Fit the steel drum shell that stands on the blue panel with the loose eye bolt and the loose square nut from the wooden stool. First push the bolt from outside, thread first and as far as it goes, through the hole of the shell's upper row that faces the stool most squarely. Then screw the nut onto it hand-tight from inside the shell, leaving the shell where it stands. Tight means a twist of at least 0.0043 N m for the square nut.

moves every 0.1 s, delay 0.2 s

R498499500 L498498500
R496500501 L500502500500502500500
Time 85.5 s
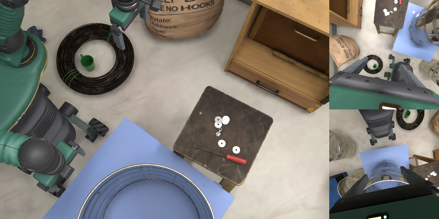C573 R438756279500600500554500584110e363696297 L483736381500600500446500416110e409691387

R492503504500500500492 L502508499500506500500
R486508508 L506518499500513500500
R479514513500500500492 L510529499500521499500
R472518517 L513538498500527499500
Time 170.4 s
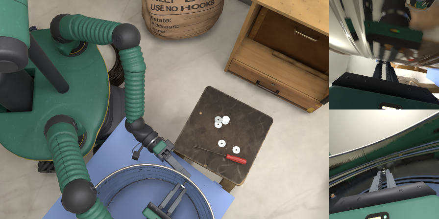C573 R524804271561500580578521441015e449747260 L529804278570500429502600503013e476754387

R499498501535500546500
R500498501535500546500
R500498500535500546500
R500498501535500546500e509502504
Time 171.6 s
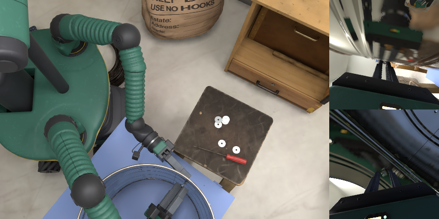C573 R524804271561500580451579537032e455747264 L529804278570500429502600503013e476754387

R499499500466500455500
R499498501465500453500
R499498501465500453500
R499498501465500454500
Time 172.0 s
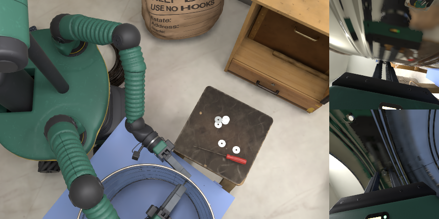C573 R524804272561500580491599507032e453747263 L529804278570500429502600503013e476754387

R499498500465500454500
R499498500466500453500
R499499501466500453500
R499499501465500454500
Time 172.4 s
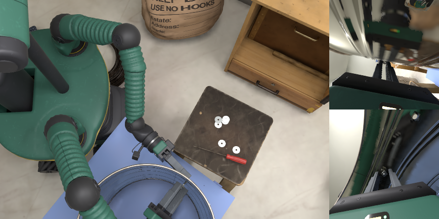C573 R524804272561500579554573458032e451747262 L529804278570500429502600503013e476754387

R499498501465500454500
R499498500465500453500
R499498501465500453500e497502497
R499498501465500454500
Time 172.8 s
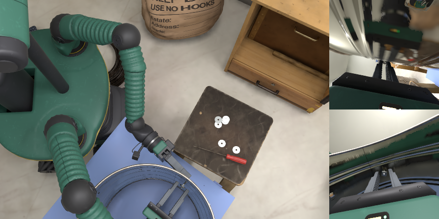C573 R524804272561500579579497439032e448747260 L529804278570500429502600503013e476754387

R499498501465500454500
R499498500465500454500
R498498500465500454500
R499498501465500453500
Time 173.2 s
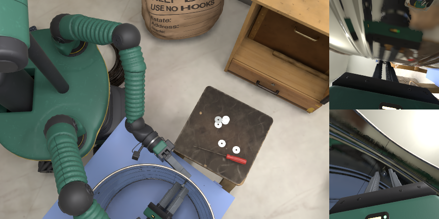C573 R524804272561500579550422461032e446747259 L529804278570500429502600503013e476754387

R499498501465500453500
R499498500465500454500
R499498500465500454500
R499498501467500457468
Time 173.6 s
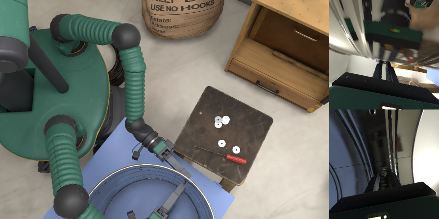C573 R524804272561499579485402510032e443748257 L529804278570500429502600503013e476754387

R499499501479500473500
R498499501492500490500
hold
R499498500
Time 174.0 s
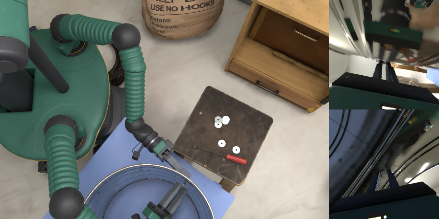C573 R524804272561500579438437547018e440749255 L529804278570500429502600503013e476754387

hold
hold
R499498500514500519500
R499498501528500538500
R499498501534500546500
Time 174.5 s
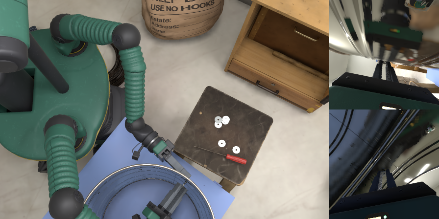C573 R524804272561500579439436546016e440749255 L529804278570500429502600503013e476754387

R499498501535500546500
R499498501535500546500
R499498501535500546500
R499498501535500546500
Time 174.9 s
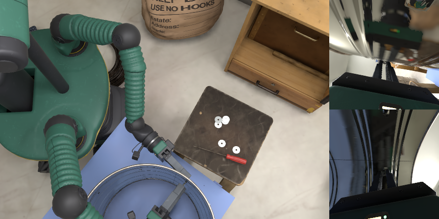C573 R524804272561500579489401509016e443748257 L529804278570500429502600503013e476754387

R499498501535500546500
R499498501535500546500
R499497501535500546500
R499497501535500546500
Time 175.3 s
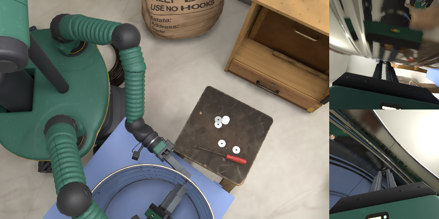C573 R524804272561500579552424460016e446747258 L529804278570500429502600503013e476754387

R499498501535500546500
R499498500535500546500e510501505
R499498500535500546500
R499498500535500546500
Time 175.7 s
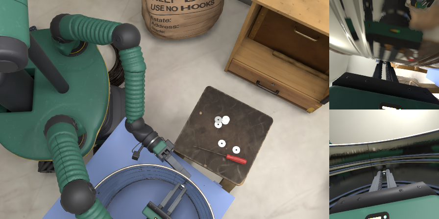C573 R524804272561500579579500439016e448747260 L529804278570500429502600503013e476754387

R499498501535501546500
R499498501534501546500
R499498500535500546500
R499498500535500546500
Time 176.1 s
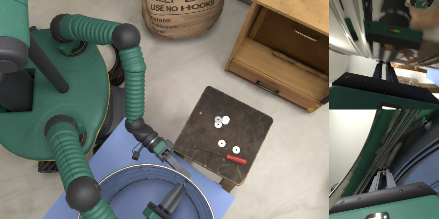C573 R524804272561500579552576460016e452747262 L529804278570500429502600503013e476754387

R499498500535500546500
R499498500535500546500
R499498500532500543516
R499498500520500527500
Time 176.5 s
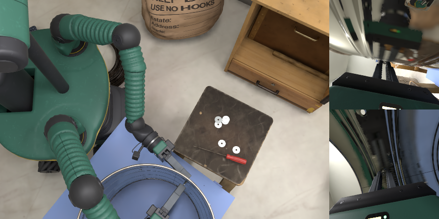C573 R524804272561500580489599509016e454747263 L529804278570500429502600503013e476754387

R499498501507500510500
hold
R499498501498500497500
R499498500486500481500
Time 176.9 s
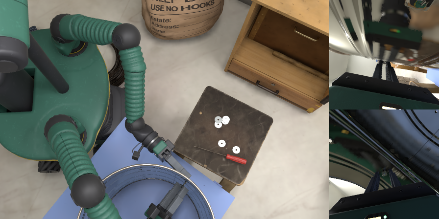C573 R524804272561500580451579537032e455747264 L529804278570500429502600503013e476754387

R499498500473500463500
R499499501466500455500
R499498501465500454500
R499498501465500453500
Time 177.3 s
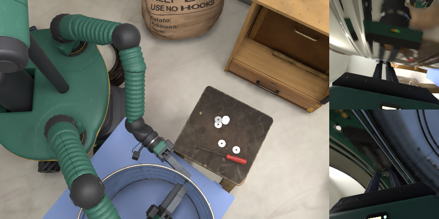C573 R524804271561500580475595519032e454747263 L529804278570500429502600503013e476754387

R499498501465500453500
R499498501465500453500
R499498500465500454500
R499498501465500454500e498502497
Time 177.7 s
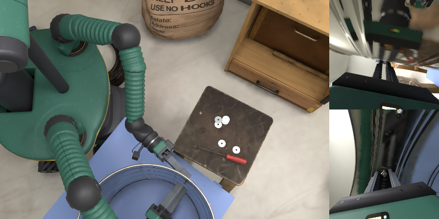C573 R524804272561500580540586469032e451747262 L529804278570500429502600503013e476754387

R498498500465500453500
R499498501465500453500
R499499501466500454500
R499499500465500454500
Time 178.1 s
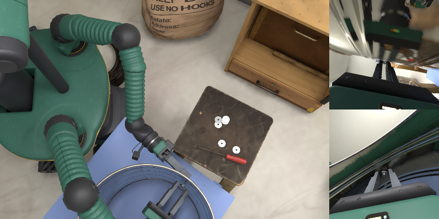C573 R524804272561500579578518440032e449747261 L529804278570500429502600503013e476754387

R499498500465499454500
R499498501465499454500
R499498501465500453500
R498498501465500453500
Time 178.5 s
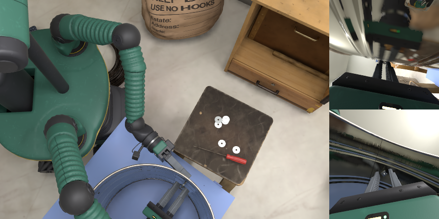C573 R524804272561500579562437453032e447747259 L529804278570500429502600503013e476754387

R499498501465500454500
R499498500465500454500
R499498500465500454500
R499498500465500454500
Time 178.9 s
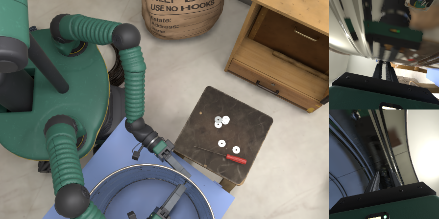C573 R524804272561500579503400498032e443748257 L529804278570500429502600503013e476754387

R499498501467500457468e496503496
R499498501479500472500
hold
hold
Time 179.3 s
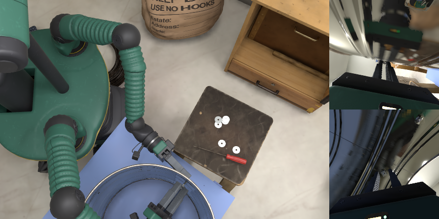C573 R524804272561500579443430544030e440749255 L529804278570500429502600503013e476754387

R499499501500500500500
hold
hold
R499499501514500519500
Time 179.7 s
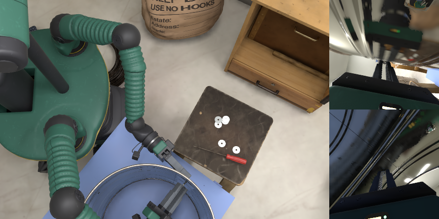C573 R524804272561500579437439548015e440749255 L529804278570500429502600503013e476754387

R499499501528500538500
R499498501535500546500
R499498501535499547500
R499498501535499546500
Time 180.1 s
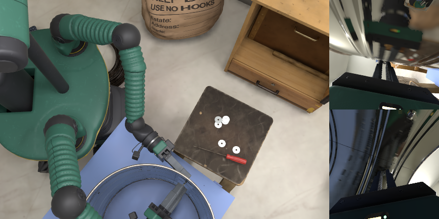C573 R524804272561500579464411528015e441748256 L529804278570500429502600503013e476754387

R498498501535500546500
R498498501535500546500
R499497501535500546500
R499497501535500546500
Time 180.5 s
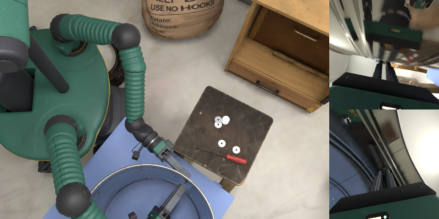C573 R524804272561500579530408477015e445748258 L529804278570500429502600503013e476754387

R499497501535500546500
R499498501535500546500
R499498501535500546500
R499498501535501546500
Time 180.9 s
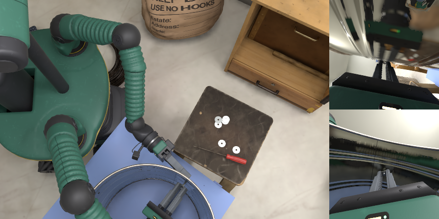C573 R524804272561501579576468443015e447747260 L529803278570500429502600502013e476754387

R499497500535501546500
R499497500535500546500
R499498500535500546500
R499498500535501546500
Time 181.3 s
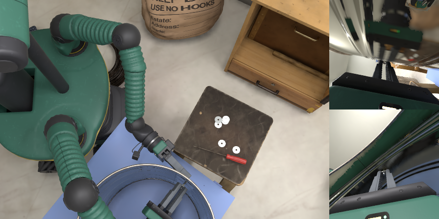C573 R524804272561500579568551448015e450747261 L529803278570500429502600502013e476754387

R499498500535501546500
R500498500535500546500
R500498500535500546500
R500498500534501546500
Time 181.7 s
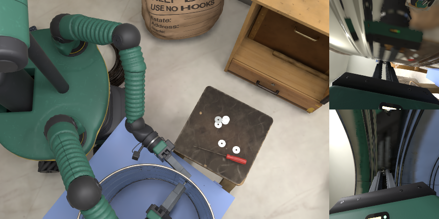C573 R524804272561500580514598489015e452747263 L529804278570500429502600503013e476754387

R499498500532501543517
R499498500521500527500
R499498500508500510500
R499499501
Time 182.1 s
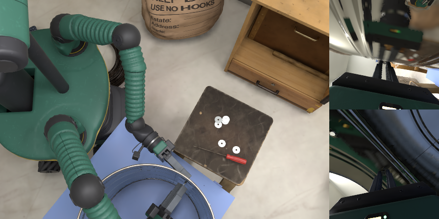C573 R524804272561500579453580537029e454747264 L529804278570500429502600503013e476754387

R499499501497500497500
R499498501485500481500e502501501
R499498501472500463500
R499498501466500455500
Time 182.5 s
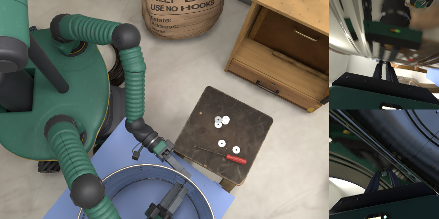C573 R524804272561500579455583534032e454747264 L529804278570500429502600503013e476754387

R499498500466500454500
R499498501466500453500
R499499501465500453500
R499498501465500454500
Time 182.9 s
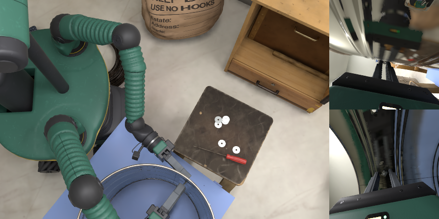C573 R524804272561500580517598488032e453747263 L529804278570500429502600503013e476754387

R499498501465500454500
R499498500465500453500
R499498500465500453500
R499498500465500454500
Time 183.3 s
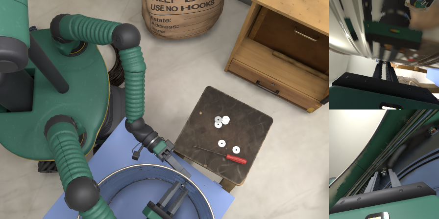C573 R524804272561500579570548447032e451747262 L529804278570500429502600503013e476754387

R499498501465500454500
R499498501465500453500
R498499501465500453500
R499499501465500454500
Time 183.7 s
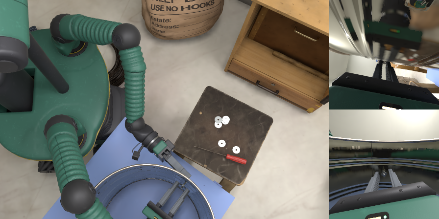C573 R524804272561500579574465443032e448747260 L529804278570500429502600503013e476754387

R499498501465500454500
R499498500465499454500
R499498500465499454500e497503496
R499498501465500454500
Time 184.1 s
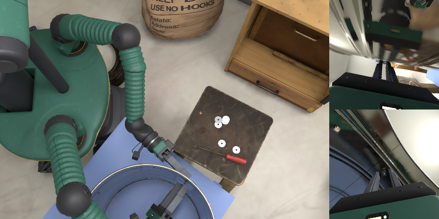C573 R524804272561500579528406478032e445747258 L529804278570500429502600503013e476754387

R499498501465500453500
R499498501465500453500
R499498500467500457468
R498498500479500473500
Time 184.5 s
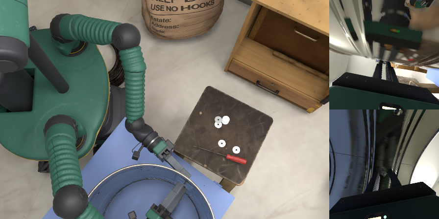C573 R524804272561500579462412529032e443748256 L529804278570500429502600503013e476754387

R499498500492500490500
hold
hold
hold
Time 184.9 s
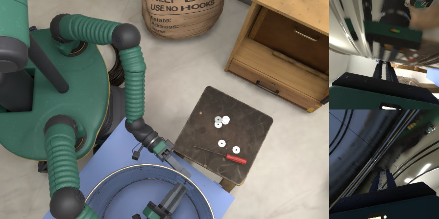C573 R524804272561500579437439548016e440749255 L529804278570500429502600503013e476754387

R499498501515500519500
R499498501529500538500
R499498501534500546500
R499498501534500546500
R499498501535500546500
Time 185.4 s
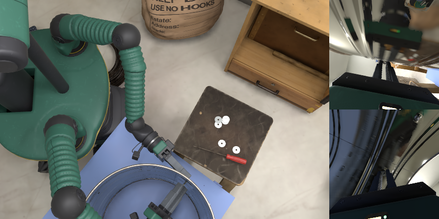C573 R524804272561500579457416533016e442748256 L529804278570500429502600503013e476754387

R499498501535500546500
R499498501535500546500
R499498501535500546500
R499497501535500546500
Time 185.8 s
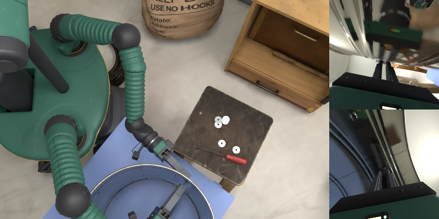C573 R524804272561500579523404483016e445748258 L529804278570500429502600503013e476754387

R499497501535500546500
R499497501535501546500
R499498501535501546500
R499498501535500545500
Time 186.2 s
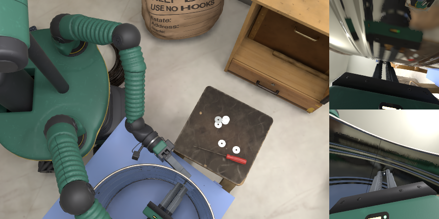C573 R524804272560500580573459445016e448747260 L529803278570500429502600503013e476754387

R499498501535500546500
R499498501535500546500
R499497501535501546500
R499498501535501546500
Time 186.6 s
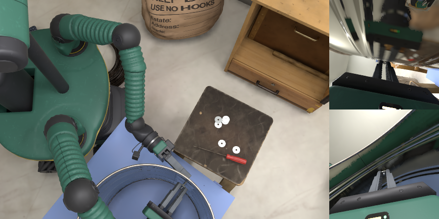C573 R524804272560500580572541445016e450747261 L529804278570500429502600503013e476754387

R500498501535500546500
R500498500535500546500
R500498500535500546500
R499498501535501546500e508501505
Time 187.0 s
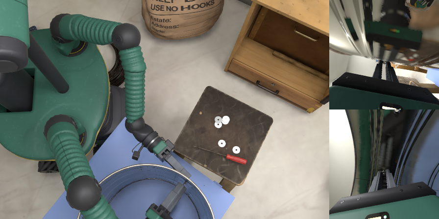C573 R524804272561500580523596483016e452747262 L529804278570500429502600503013e476754387

R499498501532501543516
R499498501520500527500
R500498501508499510500
hold
